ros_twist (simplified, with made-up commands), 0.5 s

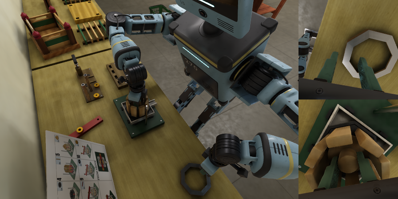R 449 -48 897, 0 0 -100, -75 -66 0, 34. L 370 367 876, 0 0 -100, 99 11 0, 40. Base. Camera 687 383 1566, -36 -50 -79, -83 55 3

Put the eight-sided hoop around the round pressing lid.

right_twist: {linear: {x: 0.000, y: 0.000, z: 0.009}, angular: {x: 0.00, y: 0.00, z: 0.00}}
right_gripper: {position: 0.046}
left_twist: {linear: {x: 0.000, y: -0.001, z: -0.006}, angular: {x: 0.00, y: 0.00, z: 0.00}}
left_gripper: {position: 0.040}
cmd_vel: {linear: {x: 0.000, y: 0.000}, angular: {z: 0.000}}
